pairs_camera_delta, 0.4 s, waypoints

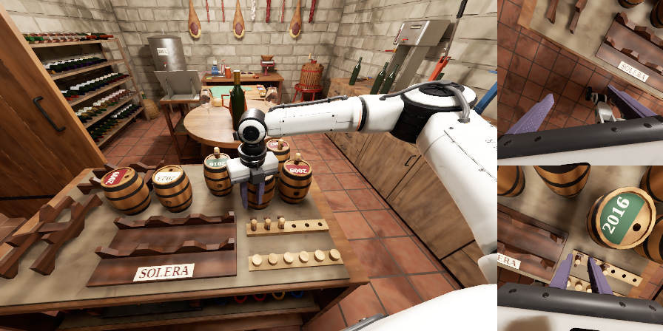R 10 114 526, 0 77 64, 95 -21 24, 35. L -450 211 200, 0 78 63, 77 -39 49, 128. Base. Head -19 39. Camera 560, 0 -78 -63

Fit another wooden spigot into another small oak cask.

R: position x=-24 y=+31 z=+6 rotation rx=-0.5 ry=-0.3 rz=+0.2 | L: position x=+0 y=+0 z=+0
